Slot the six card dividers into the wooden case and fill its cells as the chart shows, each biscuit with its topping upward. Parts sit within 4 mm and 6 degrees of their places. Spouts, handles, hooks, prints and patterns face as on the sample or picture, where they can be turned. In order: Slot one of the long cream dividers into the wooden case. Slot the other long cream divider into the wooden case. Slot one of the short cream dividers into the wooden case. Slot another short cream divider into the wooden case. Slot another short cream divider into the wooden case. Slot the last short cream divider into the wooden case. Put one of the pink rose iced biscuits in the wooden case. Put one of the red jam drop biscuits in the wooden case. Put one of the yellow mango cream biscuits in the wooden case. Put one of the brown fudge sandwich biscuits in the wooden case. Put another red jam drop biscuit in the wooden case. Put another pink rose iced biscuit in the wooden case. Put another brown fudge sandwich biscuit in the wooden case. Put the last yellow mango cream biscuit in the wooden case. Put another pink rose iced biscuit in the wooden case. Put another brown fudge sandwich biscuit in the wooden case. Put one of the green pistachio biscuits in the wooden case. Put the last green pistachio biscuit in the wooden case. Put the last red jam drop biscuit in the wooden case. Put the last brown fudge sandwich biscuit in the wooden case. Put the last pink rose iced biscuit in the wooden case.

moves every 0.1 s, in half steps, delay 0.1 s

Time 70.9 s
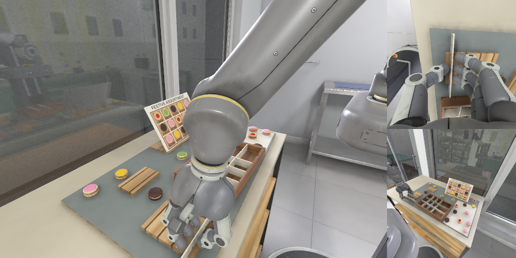C524 R499591319488599507416486552011t500482675i530516678m500516678r470516678e571447307

hold
hold
hold
Rt500504501i500495500m500495500r500495500
hold
Rt500504500i500495500m500494500r500495500
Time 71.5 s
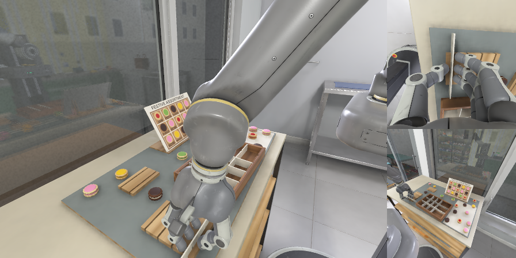C524 R499592319488599507416486552006t500484676i530513678m500513678r470513678e571448307

Rt500506500i500495500m500494500r500494500
Rt500506500i500495500m500495500r500495500
Rt500503500i500499500m500499500r500499500
Rt500508496i500496498m500495498r500496498
Rt500515492i500492496m500491496r500492496
Rt500521488i500488494m500487494r500488494
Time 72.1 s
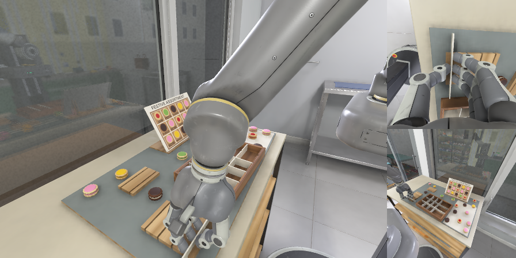C524 R499592319488599507416486552000t500487676i530510678m500510679r470510678e571448307

Ri500489495m500488494
Rt500522489i500488495m500487494r500487495
R500492500501500501500r500488495
R500482500
R501464501501498501500
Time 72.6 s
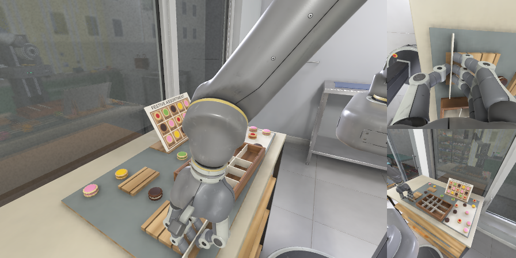C524 R499591319489599507416487552000t500487676i530509678m500509678r470509678e571447307

R501442504500496500500e531468505
R511434514499488501500
R516436532499476501500
R522444552499468499500
R532458567499464499500
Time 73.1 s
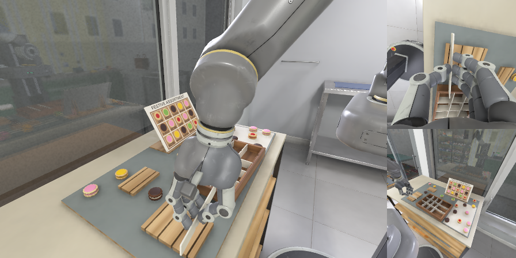C524 R502575325487599504408486538000t500489676i530509678m500509678r470509678e579434317

R535476573497462500500
R535488576497464500500
R535496579499464499500
R536498580499464499500
R535500579499464499500
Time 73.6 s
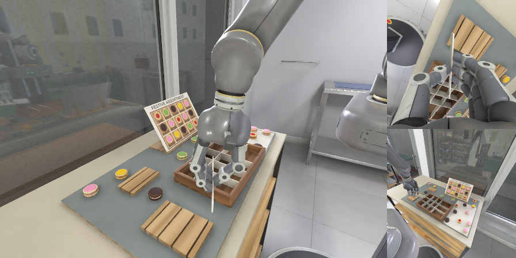C524 R512571346486599497401486504000t500489676i530509678m500509678r470509678e580424340

R535500579499462499500
R535500579499462499500e504486565
R536500580499464499500e505490561
R536500577497464497500e505494561
R535500579497462497500e506496559
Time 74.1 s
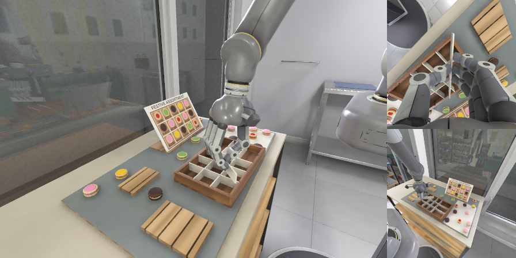C524 R522571368489599491406487469000t500489676i530509678m500509678r470509678e582420359

R535500579499462499500e506498554
R535500579499464499500e505498549
R535500579499464499500e503502548
R535502579499462499500e502504547
R533504577499462499500e499506544
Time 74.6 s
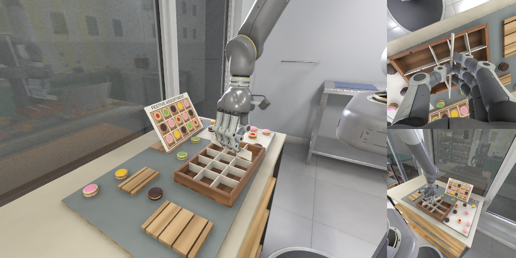C524 R532571389494599486422487438000t500489676i530509678m500509678r470509678e584420373

R533506577500464497500e496510544
R533512572500468497500e493512541
R529518562499474499500e489516540
R520524545499484499500
R510522524501492499500
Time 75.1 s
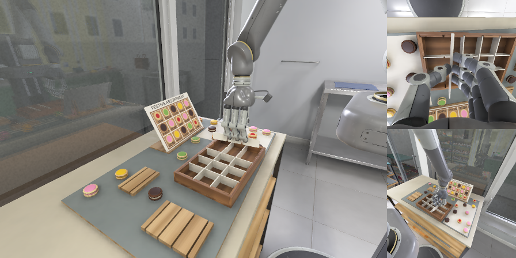C524 R540575407500599483441486420000t500489676i530509678m500509678r470509678e582424385

R504516507
R501510501
hold
hold
R500500500
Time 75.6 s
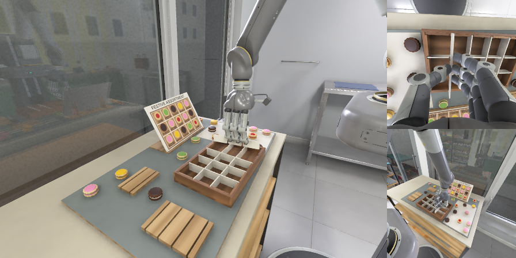C524 R541578408501599484442487419000t500489676i530509678m500509678r470509678e580425386

hold
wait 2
R499504499
R499510499
R500512500501498499500
R500512500t500520490i500488494m500487494r500487494
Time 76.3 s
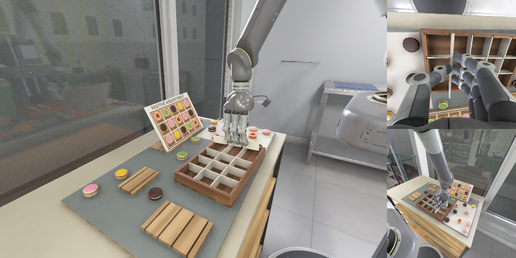C524 R541580408501599484443488419000t500489676i530509678m500509678r470509678e579426386

R500510500501500501500
R499510501
R500510500503500503500
R501510499503500506500
R501510499504500507500
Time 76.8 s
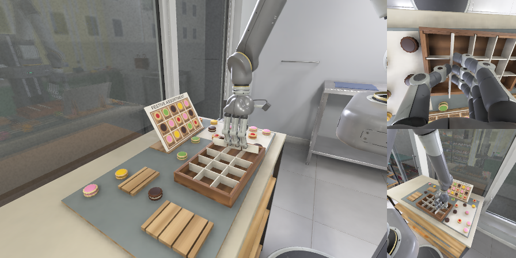C524 R541583408499599486443488419000t500489676i530509678m500509678r470509678e578427388

R503512500504500507500
R501516499504500507500
R500518500504500504500
R501520499503500503500
R500522500
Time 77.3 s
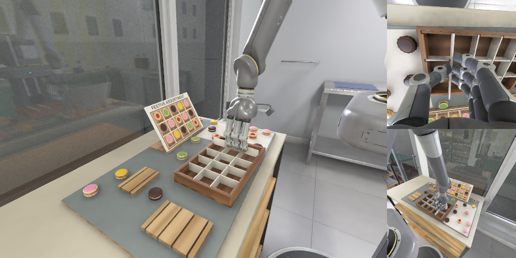C524 R541585407493599491444488418000t500489675i530509678m500509678r470509678e579427389

R500524500
R500524500
R500524500
R500526500t500520490i500488495m500488495r500488495
R500526500
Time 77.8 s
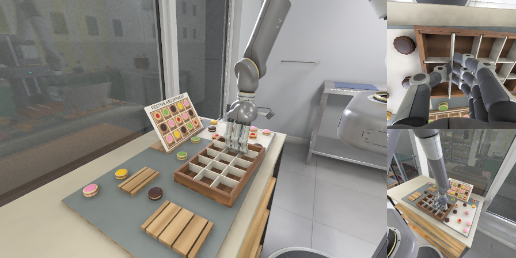C524 R541587408493599491444488418000t500490675i530510677m500509678r470509678e578428391

hold
hold
R500508500
Rt500515493i500491496m500490496r500491496
R500504500t500505498i500497499m500497499r500497499
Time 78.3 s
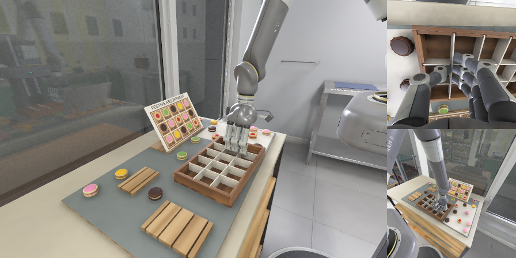C524 R541590408493599490444488418000t500489675i530510678m500510678r470509678e577430392

Rt500499500i500501500m500501500r500501500
R500502500t500498500i500502500m500502500r500502500
Rt500497500i500503500m500503500r500503500
Rt500496500i500504500m500504500r500504500
R500498500t500494500i500504500m500505500r500505500
R500490500
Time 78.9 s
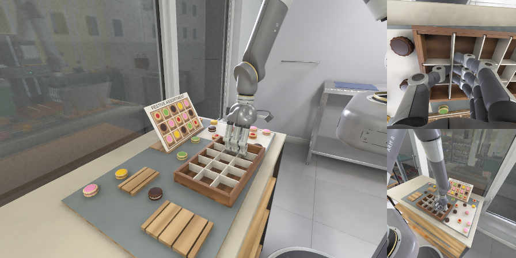C524 R541590408493599490444488418005t500485675i530514678m500514678r470514678e577430392

R500480500t500497501m500502500
R500466500
R500456500
R501462499
R501474499e512486479
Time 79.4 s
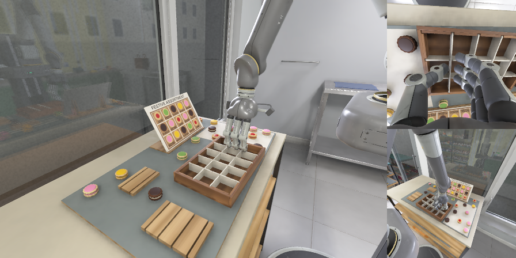C524 R541582408493599490444488418012t500481676i530516678m500516678r470517678e582424387

R500488500
hold
hold
hold
hold
Rt500496501i500506502m500504501r500505502
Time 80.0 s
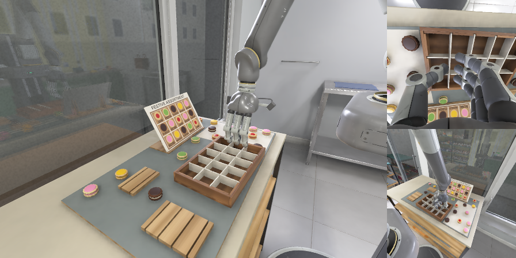C524 R541579408493599490444488418012t500481676i530516678m500516678r470517678e583424385

Rt500480506i500524505m500521506r500524505
Rt500452507i500573500m500544506r500572500
Rt500439502i500583490m500563500r500594482
Rt500443494i500574479m500551495r500578475
Rt500465492i500545477m500533493
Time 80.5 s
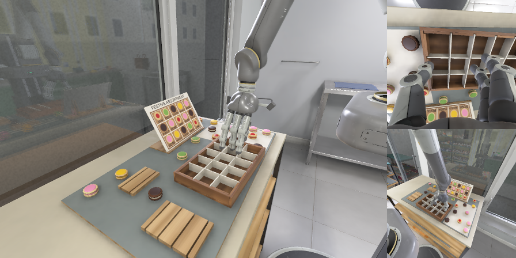C524 R541579408493599490444488418127t500426682i530600674m500576683r470606670e583424385

Rt500482494r500518487
Rt500492497i500511491
Ri500505496
R501494501t500506499i500504496m500493499r500501499
R503484506t500511500m500489500
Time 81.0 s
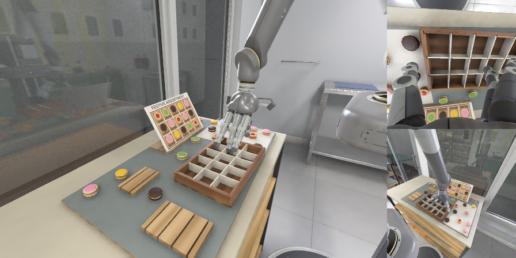C524 R541579408493599490444488418152t500409677i530623658m500588679r470624657e583423385

R509480517500502500500t500510499m500489499
R519484535501504499500t500509499m500489500
R526492551501506499500t500507499m500489499
R529496553501510499500t500507500m500488500
R530498555503510497500t500507500m500488500
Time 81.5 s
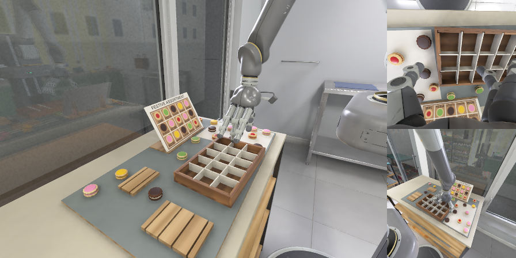C524 R547575418494599491439489421121t500424676i530624657m500569678r470625657e587422387

R530498555503510497500t500507500m500487500
R529500553503510497500t500508499m500488500
R529500553503508497500t500508499m500488500
R529500556504508499500t500509500m500488498e500506514
R529500556504510499500t500509500m500488493
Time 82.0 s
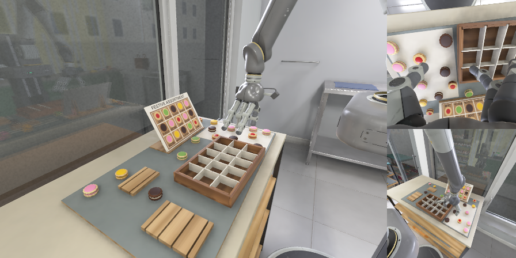C524 R555575433495600495433493426092t500435676i530625657m500550678r470625657e588423392

R529500553503510497500t500510500m500488488
R530500555503510497500t500510500m500487485
R530500555503510497500t500510500m500491489
R530500555503510497500t500510499m500497494
R529500556503508497500t500512491m500498498
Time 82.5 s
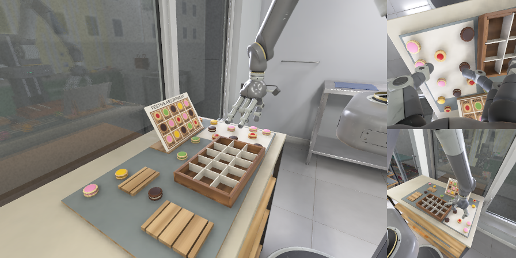C524 R563575448497600497426496433061t500448676i530625657m500533661r470625657e589425398

R528502555503508497500t500512487
R529504553503510497500t500512484m500499500
R529506553503510497500t500509492m500497499e493516524
R529512553503510497500t500504501i500496504m500491496r500496503e490520527
R526520551503508497500t500497502i500501500m500501500r500500499e492524531
